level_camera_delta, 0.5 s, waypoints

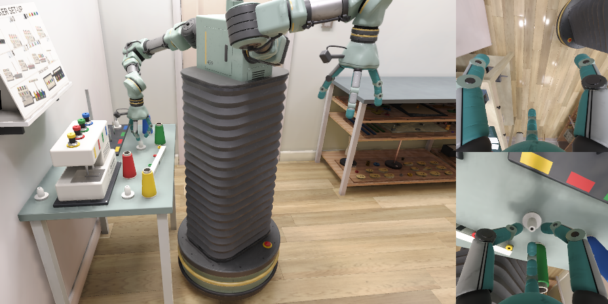R -386 631 1359, 0 100 0, 6 0 100, 36, tips 0 -26 146, 23 13 146, -23 13 147. L 319 256 789, 0 100 0, -67 0 74, 142, tips 0 82 147, 71 -41 147, -71 -41 147. Base. Camera 698, 2 46 89, 100 -3 0

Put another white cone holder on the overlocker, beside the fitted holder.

R499537501500499500499t500501500i500500500m500500500 L500500500 B500500500
